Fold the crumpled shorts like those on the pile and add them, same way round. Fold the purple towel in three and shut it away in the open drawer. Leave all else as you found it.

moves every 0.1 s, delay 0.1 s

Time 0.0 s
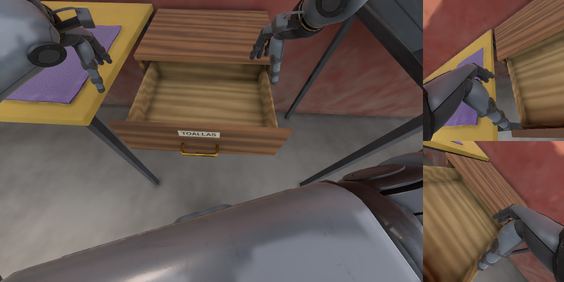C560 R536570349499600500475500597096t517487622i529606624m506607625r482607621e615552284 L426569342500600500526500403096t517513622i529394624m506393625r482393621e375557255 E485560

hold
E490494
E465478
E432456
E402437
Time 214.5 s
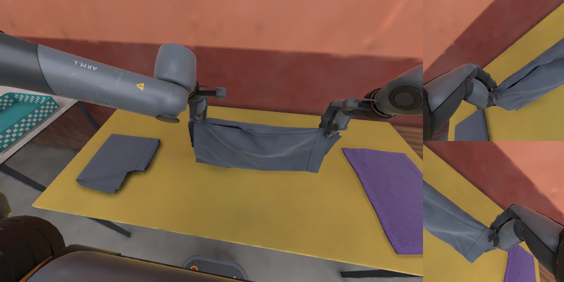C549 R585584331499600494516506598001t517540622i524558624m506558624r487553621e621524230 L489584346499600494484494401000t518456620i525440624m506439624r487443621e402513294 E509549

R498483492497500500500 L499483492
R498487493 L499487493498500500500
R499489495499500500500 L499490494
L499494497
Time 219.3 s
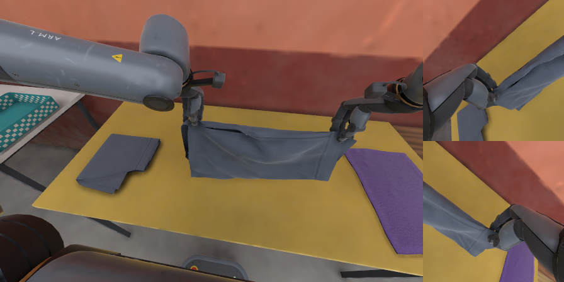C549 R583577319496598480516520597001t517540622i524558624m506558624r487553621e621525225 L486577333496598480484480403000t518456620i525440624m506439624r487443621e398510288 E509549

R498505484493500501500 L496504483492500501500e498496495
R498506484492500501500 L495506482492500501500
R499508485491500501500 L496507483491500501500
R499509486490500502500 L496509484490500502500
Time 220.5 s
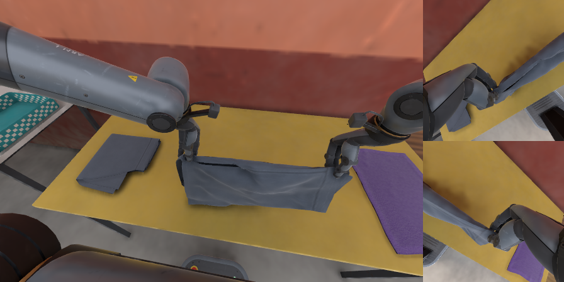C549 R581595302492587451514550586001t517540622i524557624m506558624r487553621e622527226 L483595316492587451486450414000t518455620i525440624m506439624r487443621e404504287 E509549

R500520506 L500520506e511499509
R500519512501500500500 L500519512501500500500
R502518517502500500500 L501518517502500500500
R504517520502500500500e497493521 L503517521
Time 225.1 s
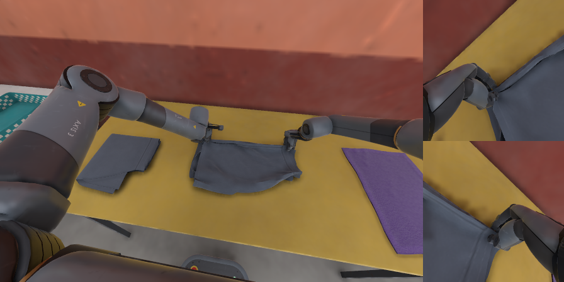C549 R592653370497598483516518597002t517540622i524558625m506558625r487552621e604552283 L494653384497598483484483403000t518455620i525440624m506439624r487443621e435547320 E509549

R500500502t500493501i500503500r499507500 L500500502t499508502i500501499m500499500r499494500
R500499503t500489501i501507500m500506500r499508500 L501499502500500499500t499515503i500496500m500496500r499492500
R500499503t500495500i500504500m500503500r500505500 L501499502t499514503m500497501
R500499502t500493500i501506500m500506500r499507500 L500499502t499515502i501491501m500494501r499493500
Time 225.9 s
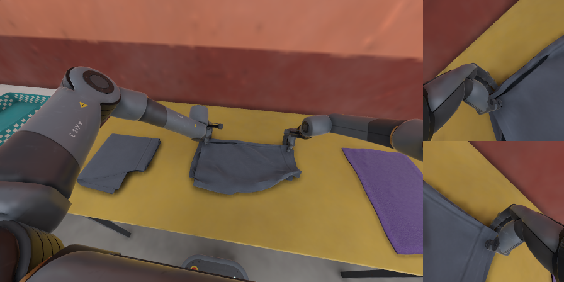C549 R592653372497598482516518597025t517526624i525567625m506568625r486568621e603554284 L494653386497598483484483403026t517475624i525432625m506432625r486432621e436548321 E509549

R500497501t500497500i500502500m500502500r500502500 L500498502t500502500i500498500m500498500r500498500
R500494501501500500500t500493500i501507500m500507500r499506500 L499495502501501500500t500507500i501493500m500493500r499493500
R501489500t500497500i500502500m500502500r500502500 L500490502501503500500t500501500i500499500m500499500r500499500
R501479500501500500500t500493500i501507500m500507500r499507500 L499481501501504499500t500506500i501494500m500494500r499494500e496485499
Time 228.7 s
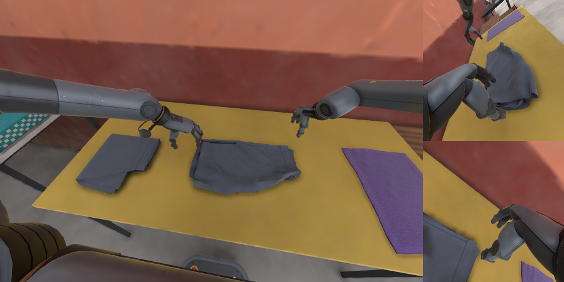C549 R590618371500600500520500598069t517504624i527589625m506590625r484590621e608528273 L475616346501600500402501479069t516496624i527410625m506410625r484410621e391526291 E509549

L500500499
hold
hold
hold
R497500501500500501500
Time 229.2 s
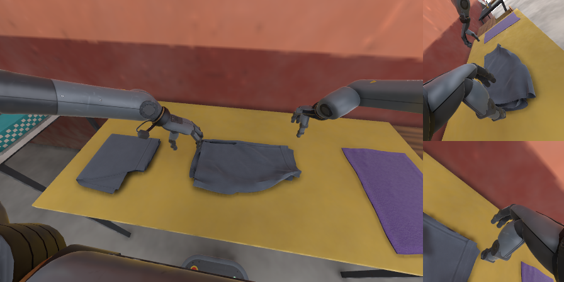C549 R590618371500600500520500598069t517504624i527589625m506590625r484590621e609527272 L475616345501600500402501482069t516496624i527410625m506410625r484410621e391526290 E509549

R490501502501501504500
R482503503502503509500
R474504503502505513500
R466503505503507517500
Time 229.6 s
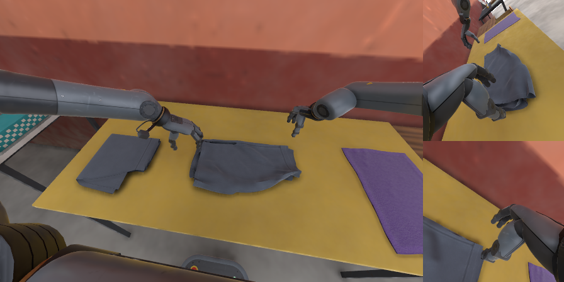C549 R584619372490600502523500597069t517504624i527589625m506590625r484590621e609528273 L475616345501600500402501482069t516496624i527410625m506410625r484410621e391526290 E509549

R459502506503509522500
R453500506503510526500
R448497506502512531500
R444493506501515535500
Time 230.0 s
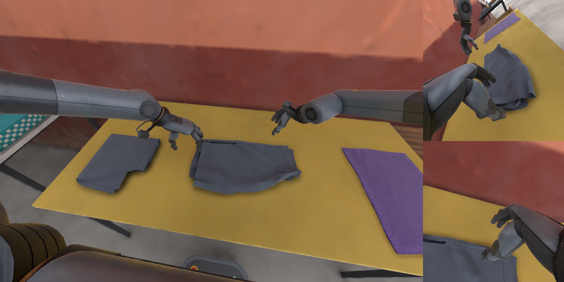C549 R565619375458590510536506593069t517504624i527590625m506590625r484590621e608533275 L475616345501600500402501482069t516496624i527410625m506410625r484410621e391526290 E509549

R444489506500517539500
R445483507498519543500e502526504
R448478507495521547500
R455473508493522551500
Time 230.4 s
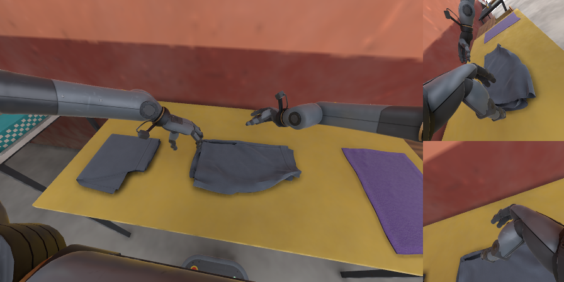C549 R539612379419552526548534581069t517504624i527590625m506590625r484590621e608541278 L475616345501600500402501482069t516496624i527410625m506410625r484410621e391526290 E509549

R463471508491524554500
R475470510488526557500
R487469511485526561500e500536498
R501473511483527563500e501537494
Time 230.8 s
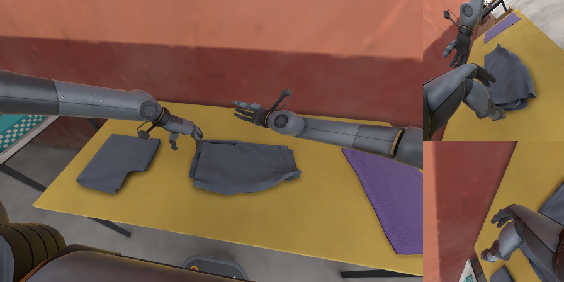C549 R525597384418487555526578557069t517504624i527590625m506590625r484590621e608553278 L475616345501600500402501482069t516496624i527410625m506410625r484410621e391526291 E509549

R512478510482528565500e500537492
R523488508481528566500e499538490
R532497505482529568500e498538488
R542506504482532571500e496538487
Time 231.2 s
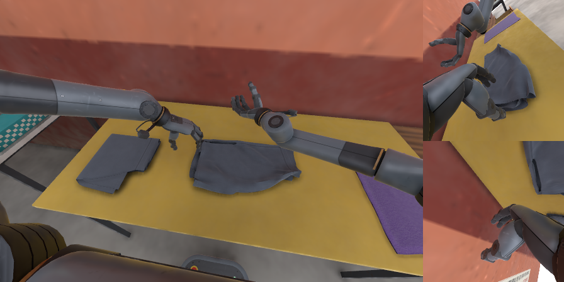C549 R535587389482454587459584536069t517504624i527590625m506590625r484590621e608568276 L475616345501600500402501482069t516496624i527410625m506410625r484410621e391526290 E509549

R555512505482536571500
R563516508483537560500
R562516510483532543500e493516497
R555516510482526530500e493509502
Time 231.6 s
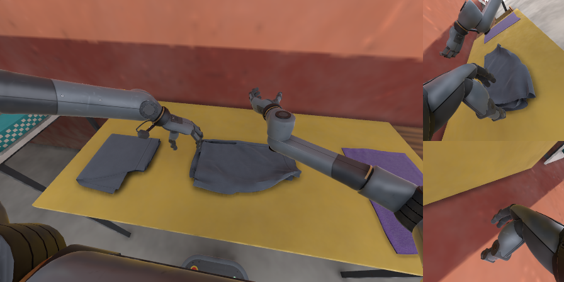C549 R561594392557498582423533554069t517504624i527590625m506590625r484590621e606582271 L475616345501600500402501482069t516496624i527410625m506410625r484410621e391526291 E509549

R546517506481521524500e494504504
R537520501481518522500e495502505
R527521496481515522500e495501505
R519521492480511522500e495502504
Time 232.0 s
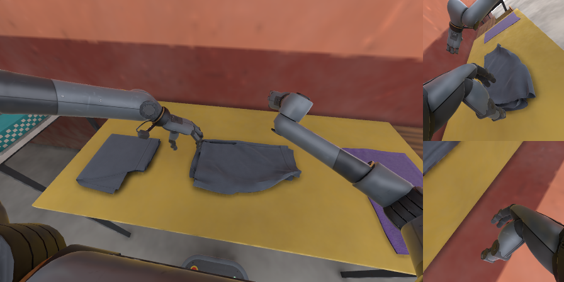C549 R581604393571542557431523569069t517504624i527590625m506590625r484590621e604584272 L475616345501600500402501482069t516496624i527410625m506410625r484410621e391526290 E509549

R510521489480508523500e496501504
R501520486481506522500e496501504
R495516485482504521500e496500504
R490513485483501521500e496501503
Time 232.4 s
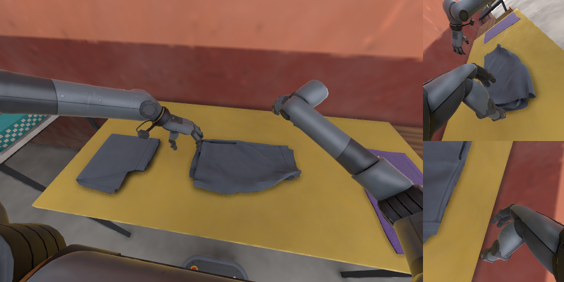C549 R583614387556577532432520570069t517504624i527590625m506590625r484590621e602585273 L475616345501600500402501482069t516496624i527410625m506410625r484410621e391526290 E509549

R487509485485499521500
R484505485487498519500
R483502485488497518500
R483499487489497516500
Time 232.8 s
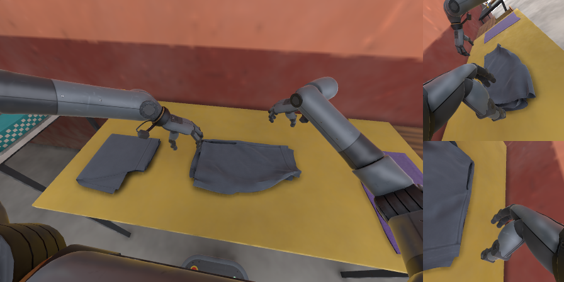C549 R576618380529594515425513565069t517504624i527590625m506590625r484590621e601586274 L475616345501600500402501482069t516496624i527410625m506410625r484410621e391526290 E509549

R484497488491497514500
R486496490493496513500
R489496491495496511500
R491496493496497509500
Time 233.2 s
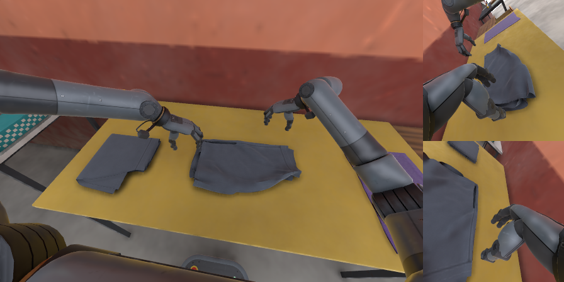C549 R569617375508600504419505559069t517504624i527590625m506590625r484590621e600586275 L475616345501600500402501482069t516496624i527410625m506410625r484410621e391526290 E509549

R493497494497498506500
R495497497498499504500
hold
hold
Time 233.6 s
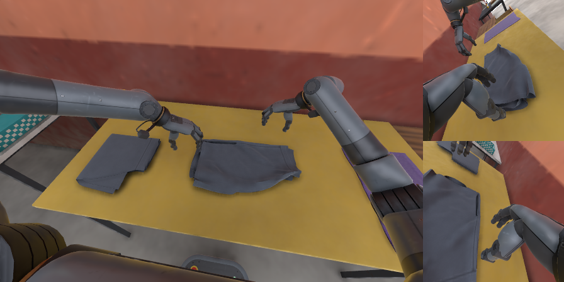C549 R566616372500600500418500557069t517504624i527590625m506590625r484590621e599586275 L475616345501600500402501482069t516496624i527410625m506410625r484410621e391526290 E509549

hold
R497500500500499500500 L506500498500501500500
R493501501500498500500 L512501496500502501500t501501500e508496508
R490502502500497500500 L518502495499503501500e510496511
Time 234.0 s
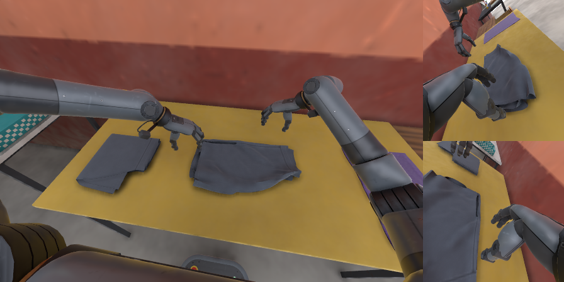C549 R565616373500600500417500556069t517504624i527590625m506590625r484590621e599586276 L476616344501600500401501483069t516496624i527410625m506410625r484410621e392526291 E509549

R488503502500497500500t500499500i500501500 L522502494500503500500m500499500e513497513
R485504503500496500500 L525505493500504500500e515497515
R483505503500496500500m500501500r500501500 L528506492500505500500t500501500i500499500r500499500e519498518
R482508503500496500500 L530508492500505500500e521499519
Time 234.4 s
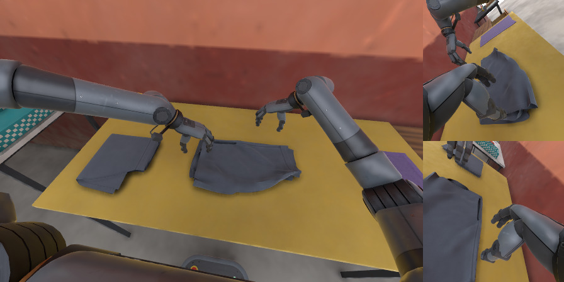C549 R559617374500600500414500551070t517503624i528590625m506590625r484590621e596586278 L486617341500600500401500488070t517496624i527410625m506410625r484410621e397524297 E509549

R481511503500495500500t500499500i500501500 L531510491500505500500i500499500m500499500r500499500e522500519
R482511503500494500500m500501500 L530511492500505500500e524501519
R483512503500495500500r500501500 L529513492500506499500t500501500i500499500r500499500e526503519
R484514503500495500500 L527514493500506499500e524505517
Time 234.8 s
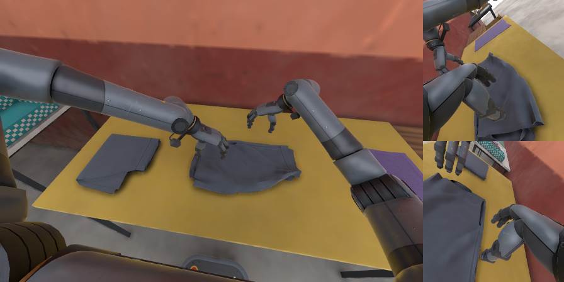C549 R551622375500600500411500545072t516502624i528591625m506591625r483591621e592587281 L499622338499600499400499496072t517497624i528409625m506409625r483409621e407524305 E509549

R484516502500495500500t500499500i500501500m500501500 L526515493500505500500i500499500m500499500r500499500e524507516
R485516502500495500500 L525516493500505500500
R486516502500494500500r500501500 L523517493500505500500t500501500i500499500
R487516502500495500500 L522517494501505500500
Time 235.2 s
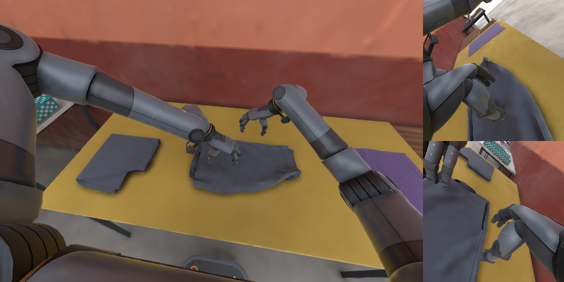C549 R545629376500600500408500538074t516501624i528592625m506592625r483592621e587588284 L511629334499600499400500505073t517498624i528408625m506408625r483408621e418527312 E509549

R488518502500495500500 L520517495501505500500
R489520502500495500500 L519520495500504499500
R489522502500496500500 L518522496500503499500e520515509
R490524501500496500500 L516524497500503500500e522514508
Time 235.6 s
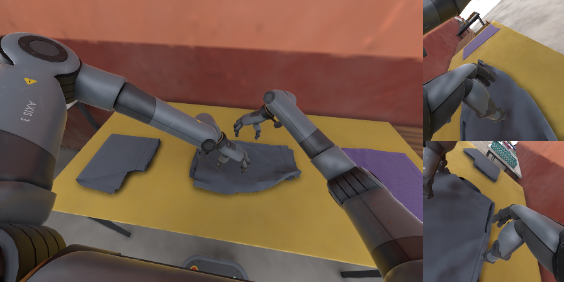C549 R539637377500600499405500531074t516501624i528592625m506592625r483592621e582589287 L519637332500600499401500511074t517499624i528408625m506408625r483408621e427533317 E509549

R492525501500496500500 L513525497500503500500e521515507
R494523501500496500500 L511523497500502500500e515515505
R494520500501497500500 L509520498500502500500e513515504
R495516500501498500500 L507516499e510514503
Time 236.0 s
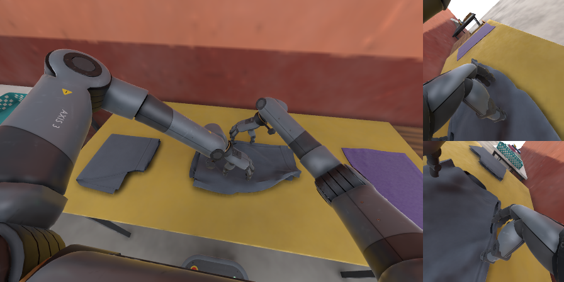C549 R536647378500600499403500525074t516501624i528592625m506592625r483592621e575589289 L525648331499600499401499515074t517499624i528408625m506408625r483408621e436540320 E509549

R497512500500498500500 L505513499501501499500
R499506500 L502507499
hold
R500500500 L500499500500500500500
